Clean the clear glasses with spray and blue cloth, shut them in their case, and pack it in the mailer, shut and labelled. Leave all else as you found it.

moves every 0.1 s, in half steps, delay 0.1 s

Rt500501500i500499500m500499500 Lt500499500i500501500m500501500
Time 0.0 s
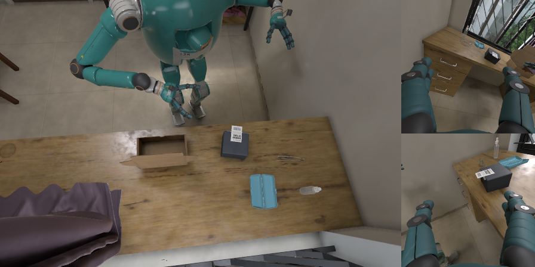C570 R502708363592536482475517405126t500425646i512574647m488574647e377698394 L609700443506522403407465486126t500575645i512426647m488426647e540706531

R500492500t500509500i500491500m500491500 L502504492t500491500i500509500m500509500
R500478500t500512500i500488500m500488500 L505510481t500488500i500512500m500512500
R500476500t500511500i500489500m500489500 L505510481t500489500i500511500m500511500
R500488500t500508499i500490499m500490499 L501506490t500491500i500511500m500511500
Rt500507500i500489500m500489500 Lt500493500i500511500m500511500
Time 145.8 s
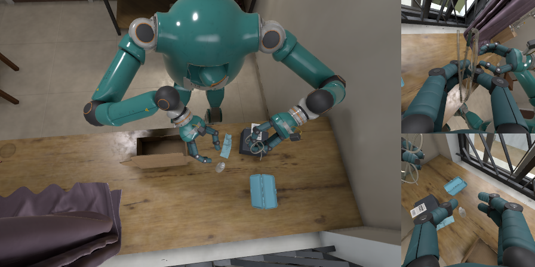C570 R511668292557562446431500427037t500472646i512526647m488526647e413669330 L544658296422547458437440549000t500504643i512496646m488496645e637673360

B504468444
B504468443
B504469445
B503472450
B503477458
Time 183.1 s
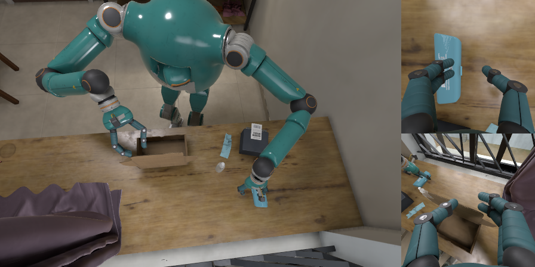C570 R455668295540562432414500449037t500472646i512526647m488526647e371669358 L568732265503595469400500493051t500535645i512466647m488466646e610672344

L500510500m500500501
L500512500
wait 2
L500516500
L498518501m500499502
L498518501
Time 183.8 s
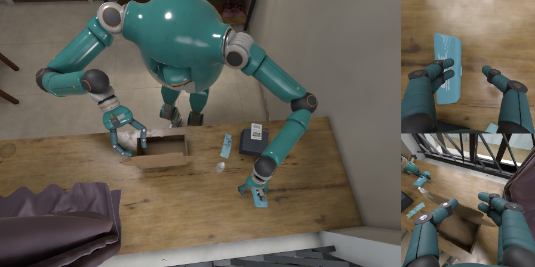C570 R455668295540562432414500449037t500472646i512526647m488526647e371669358 L568732264503595469400501493051t500535645i512466647m488466645e610673344

hold
hold
L500498500m500499503
L502476499t500504500i500495500m500495503
L501460497t500513500i500487500m500484501
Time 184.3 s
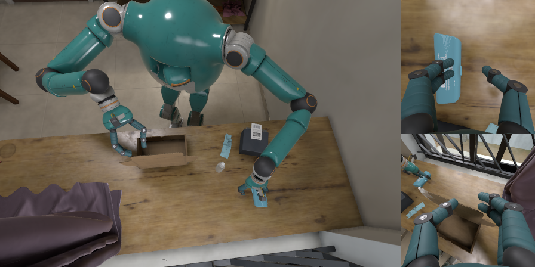C570 R455668295540562432414500449037t500472646i512526647m488526647e371669358 L568731265503595469400501493052t500535645i512466647m488465648e610672343

L503456501t500517500i500483500m500484499
L524480509496498500500
L547504511493498500500m500494498
L551514514493498500500m500498499
L545512512493498500500
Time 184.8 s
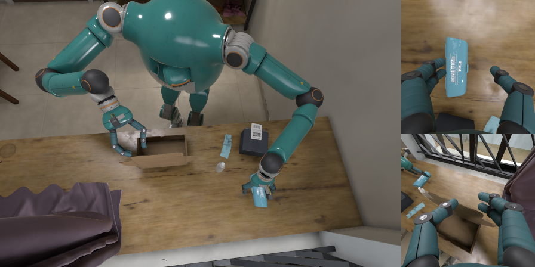C570 R455668295540562432414500449037t500472646i512526647m488526647e371669358 L575725266503594466400500492085t500552645i512450647m488449647e615666350

L526508508495498499500
L508502502
hold
hold
hold
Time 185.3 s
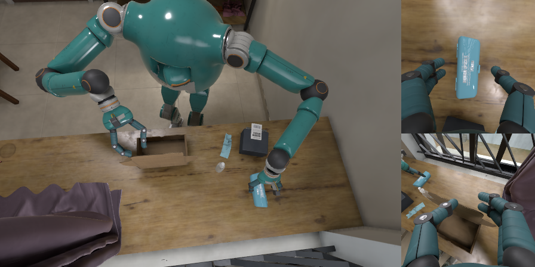C570 R455668295540562432414500449037t500472646i512526647m488526647e371669358 L579727267504593463400500491086t500552645i512449647m488449647e616664352

hold
L501522502500502500500
L499540503t500494500i500504500m500504500e499514503
L499546503500502500500t500493500i500511500m500511500
L500542500
L501536502t500498500i500505500m500505500
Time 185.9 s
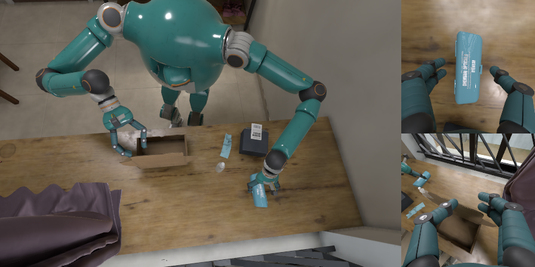C570 R455668295540562432414500449037t500472646i512526647m488526647e371669358 L579735268503593463400500492075t500547645i512455647m488455647e616668353

L500526500i500503500m500503500
L500514500t500499500
Lt500498500
Lt500495500
Lt500497500i500503500m500503500
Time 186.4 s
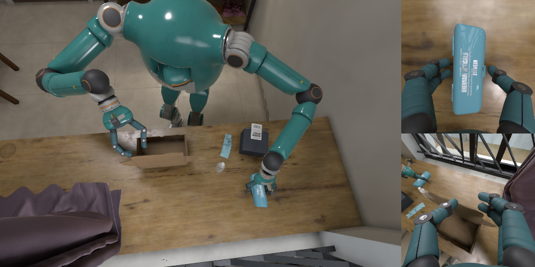C570 R455668295540562432414500449037t500472646i512526647m488526647e371669358 L579739268503593463400500492069t500545645i512459647m488459647e615671353

Lt500491499i500508499m500508499
Lt500495500i500505500m500505500
Lt500495500i500505500m500505500
Lt500501500i500500501m500500501
Lt500492499i500505499m500506499
Lt500484497i500511498m500512498
